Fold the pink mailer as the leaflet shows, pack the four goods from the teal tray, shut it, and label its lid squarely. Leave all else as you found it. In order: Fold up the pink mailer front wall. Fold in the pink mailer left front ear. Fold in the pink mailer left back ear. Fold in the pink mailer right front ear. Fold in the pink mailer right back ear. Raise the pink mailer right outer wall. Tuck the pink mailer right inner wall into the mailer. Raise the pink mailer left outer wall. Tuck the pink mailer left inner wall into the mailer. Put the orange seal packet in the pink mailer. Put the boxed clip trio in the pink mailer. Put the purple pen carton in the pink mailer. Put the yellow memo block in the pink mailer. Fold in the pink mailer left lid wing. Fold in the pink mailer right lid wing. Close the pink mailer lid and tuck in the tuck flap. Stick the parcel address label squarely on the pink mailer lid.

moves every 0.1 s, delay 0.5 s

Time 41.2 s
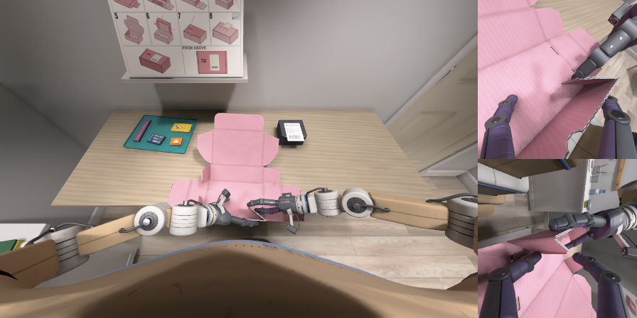C556 R519643294410543506457410502050t500466645i500533647e621579265 L501649292559574531569472433126t500574646i500426646e403601254 E500556

R531501541511503498500
R520506547510504498500
R510509550508504498500
R502510549508504498500
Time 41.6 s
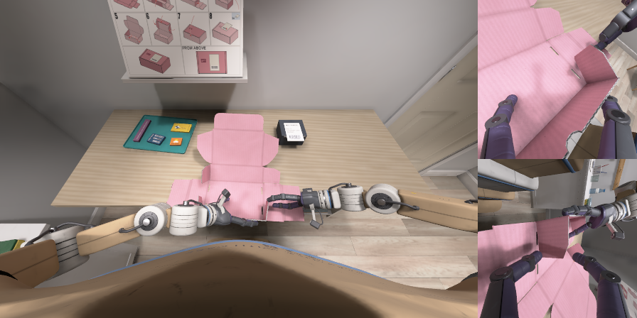C556 R539641301410543511456410495049t500467646i500533647e629571261 L501650292559574531569472433126t500574646i500426647e402601254 E500556

R495509544507504498500
R480506527
R468502507
R475491490501497499500
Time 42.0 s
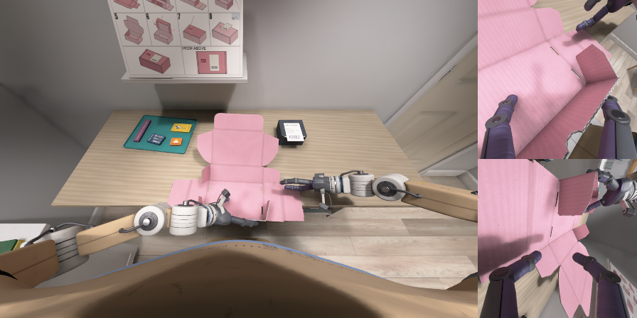C556 R547644322412543522454412485050t500466646i500533647e626572266 L501650292559574531569473433126t500574646i500426647e402601254 E500556

R489482481501493499500
R494481476500490500500
R491485474500489500500t500501500
R485489475500488500500e501491507
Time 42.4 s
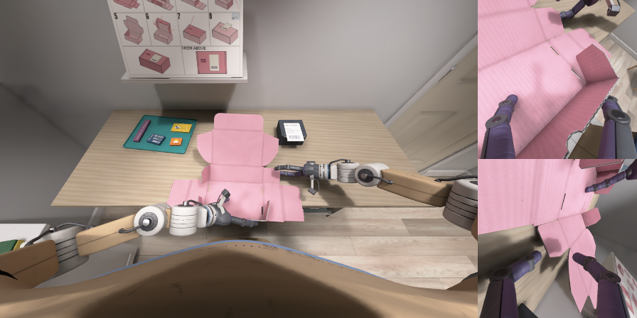C557 R538646331413542525453414482050t500466646i500533647e617577273 L501650291559574531569473433126t500574646i500426647e402601253 E500556

R479492478499489500500e495495512
R474495485499493500500 Lt500500501
R471497491t500502499 Lt500500501
R470501496 Lt500499500
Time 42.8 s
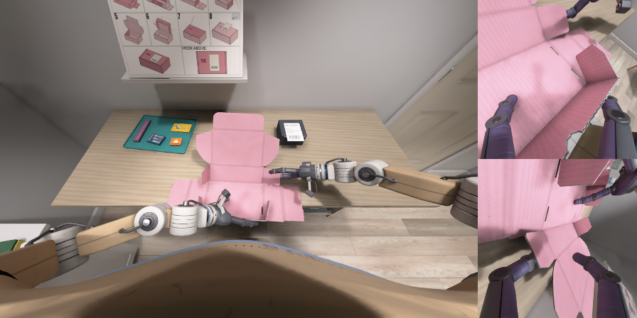C557 R536640323411543515455414476051t500465646i500533647e621573272 L501650291559574531569473433126t500574646i500426647e402601254 E500556

R470505501
R472509508
R477511512
R487507508t500500501
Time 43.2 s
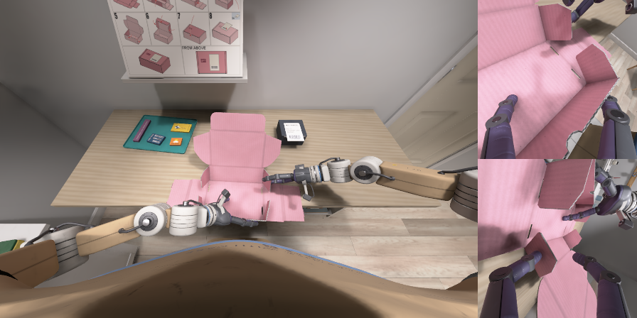C557 R526638316410543505457414471050t500466646i500533647e618572276 L501649291559574531569472433126t500576646i500426647e402601254 E500556

R497501501t500499501
R513491494
R528484490
R538487493t500498500
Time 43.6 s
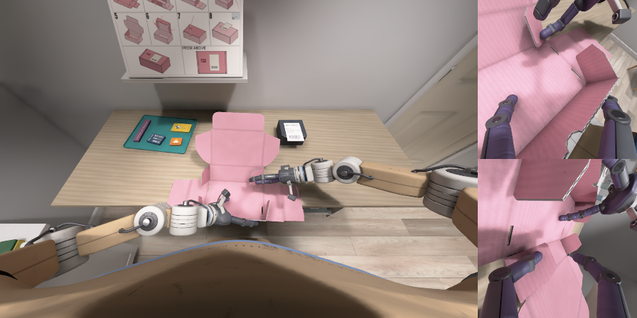C557 R514642319410543505458414472048t500468645i500533647e609577280 L501649292559574531569473433126t500574646i500426647e403601254 E500556

R538493497499501501500
R530495494489511503500t500499500
R520494488479522505500
R515494485475527507500e522499466
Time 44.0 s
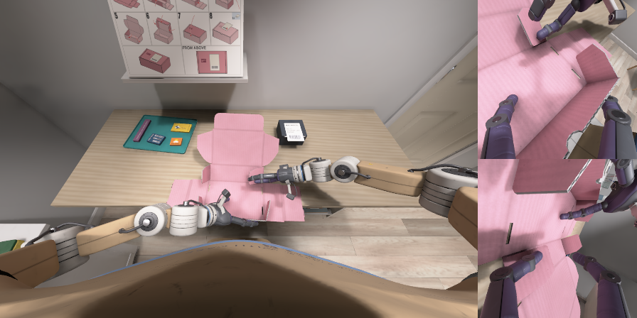C556 R522639317410543506457414472049t500467646i500533647e614575278 L501649292559574531569473433126t500574646i500426647e403601254 E500556

R516494484474528507500
R515495484474528507500
R514497484475528508500
R512499483476528513500
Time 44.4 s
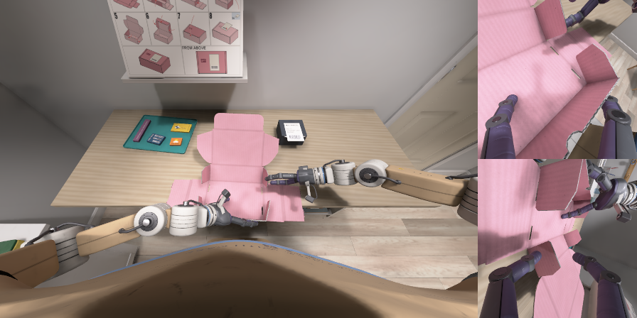C557 R533637315410541514458410492050t500466646i500533647e624572268 L501649291559574531569473433126t500574646i500426647e402601253 E500556

R509500483480527517500
R507502481481528519500
R506503479482528519500
R504503477482529519500
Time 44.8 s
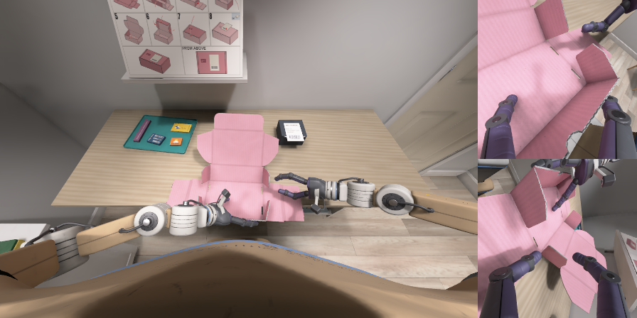C556 R541636308417541537479415548050t500466646i500533647e632571254 L501650292559574531569473433126t500574646i500426647e402601254 E500556

R504504477482529519500
R503504476482529519500e489518473 Lt500499501
R502504475482528518500
R501506474481529518500 Lt500498501
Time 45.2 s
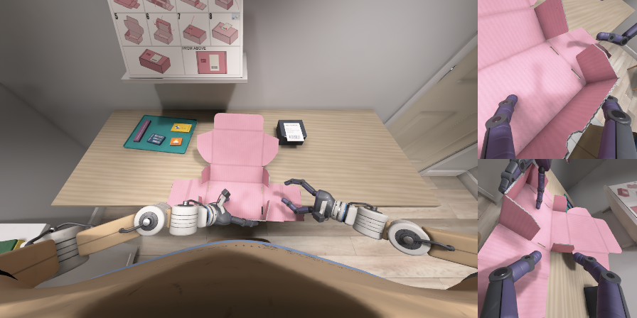C556 R545637301427534559525433570050t500466646i500533647e633574242 L501650292559574531569473433126t500574646i500426647e402601254 E500556

R500509475482529519500
R499512477485528521500
R498517479488528522500 Lt500499500
R497522481490528524500
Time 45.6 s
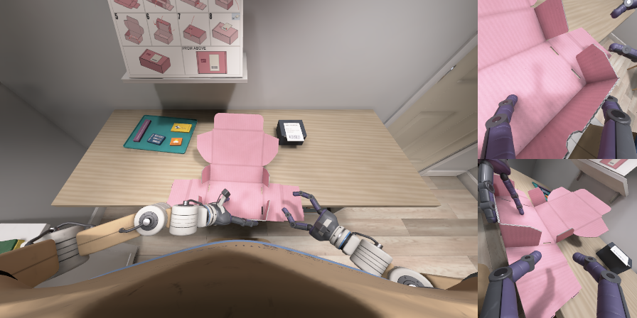C556 R547638292443535575564462566050t500466646i500533647e629581230 L501650292559574531569473433126t500575646i500426647e402601254 E500556

R495525483492528525500
R493527484493528525500
R493526488494527524500e454516481
R496516503496516515500
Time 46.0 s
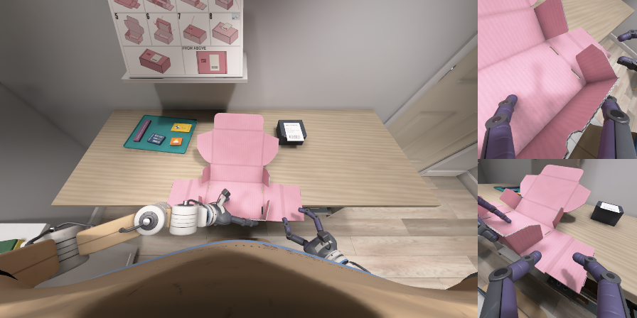C556 R548645283466540585593501537050t500466646i500533647e618590216 L501650292559574531569472433126t500574646i500426647e402601254 E500556

R499506519
R501502528499501500500
R501500527499499497500
R501496518501494487500
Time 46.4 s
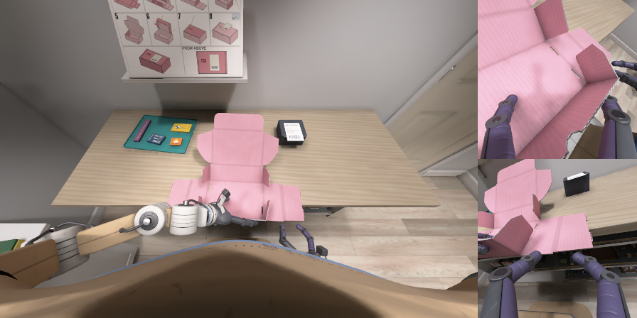C556 R547656276487541590592538496050t500466646i500533647e599598205 L501650292559574531569473433126t500574646i500426647e403601255 E500556

R502492508503489476500
R501490504503486471500 Lt500498501
R500491503503487472500e507500509
R500494502502492482500t500501500e504501507
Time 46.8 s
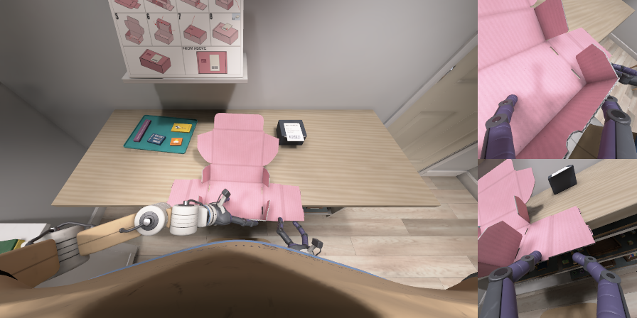C556 R548658287490542590592539492050t500466646i500533647e597601210 L501650292559574531569473433126t500574646i500426647e403601254 E500556

R500497501501497493500
hold
Rt500502500
R499499501500499497500
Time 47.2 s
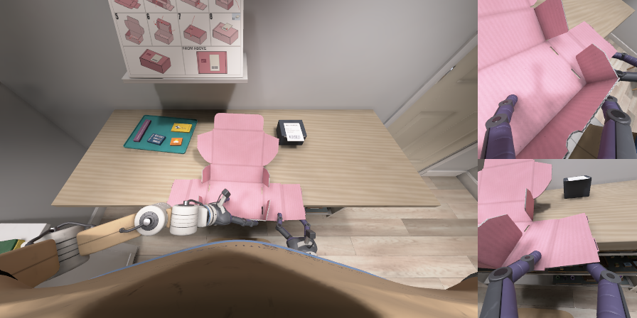C556 R548655289490542590599501511051t500465646i500533647e600601213 L502650292559574531569473433126t500574646i500426647e403601254 E500556

R499496502501494487500t500503500 Li500500499
R498493503502489476500t500503499i500501500
R497492504503486470500
R496492504503485468500 Li500500501
R495492503503486469500t500502500e498501499 Li500501501
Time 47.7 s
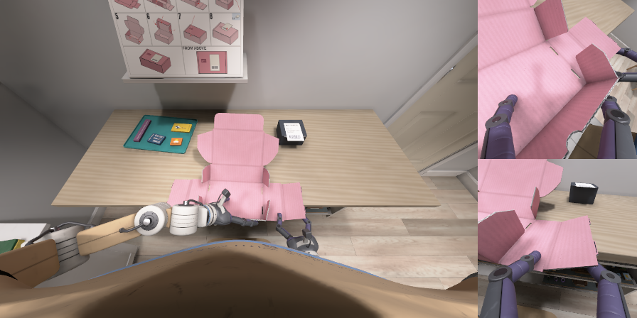C556 R548654289490542590599498512051t500465646i500533647e600601214 L502650292560574531569472433126t500574646i500426647e403601254 E500556

R494492503504486468500i500499500e496501497
R492493502504485469500e495502500 Lt500499500i500501501
R492494502503486471500t500498501e496503504
R495497501502492482500t500497501
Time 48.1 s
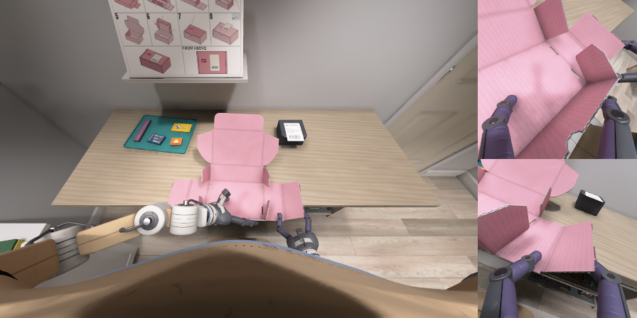C556 R547652290489542590590465527050t500467646i500534647e601601215 L502650292560574531569472433126t500574646i500426645e403601254 E500556

R498499501501498495500t500496501
R502502499499506513500t500496500
R506504497497513527500 Lt500498501
R507506496496516534500t500496500
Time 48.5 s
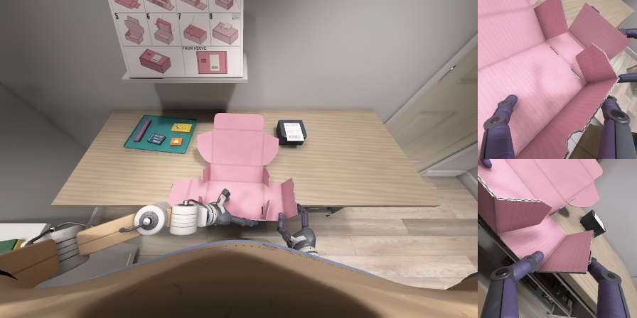C556 R544648291489542590554426541046t500470645i500533647e600601215 L501650292559574531569472433126t500574646i500426646e403601255 E500556

R505507495496516535500t500496501
R504507495496516535500e501498496 Lt500498501
R503507491496515533500
R500506474498509524500t500500499
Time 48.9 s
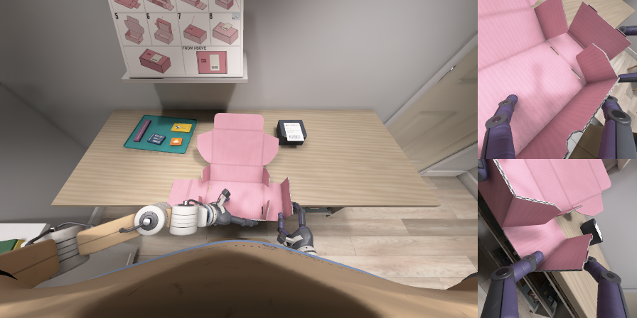C556 R545649291490542590562432539048t500468646i500533647e600601214 L501650292559574531569473433126t500574646i500426647e403601254 E500556

R497505459500503514500t500502500
R497502469t500502500
R498500488501500501500
R499499499
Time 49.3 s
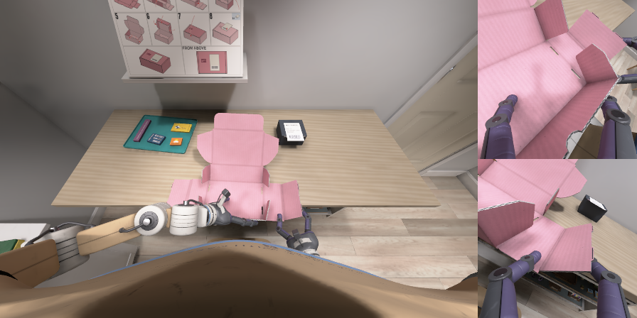C556 R548653288489542590596481521053t500464647i500533647e601600211 L501650292559574531569473433126t500573646i500426647e403601254 E500556

hold
hold
hold
Lt500499500
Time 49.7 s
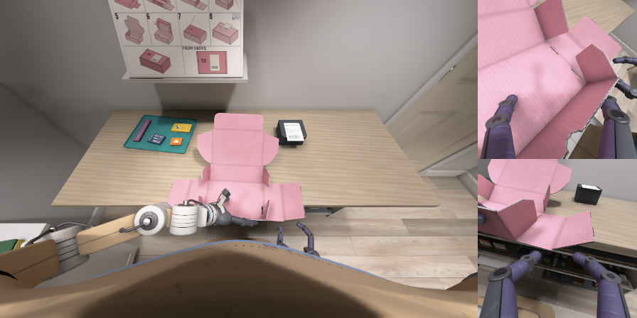C556 R547654277486541590598493518051t500466646i500533647e600597205 L501650292559574531569472433126t500573647i500426647e403601255 E500556

R500500501
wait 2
R499499500
Lt500499501
R501501501501498496500t500489500i500512500
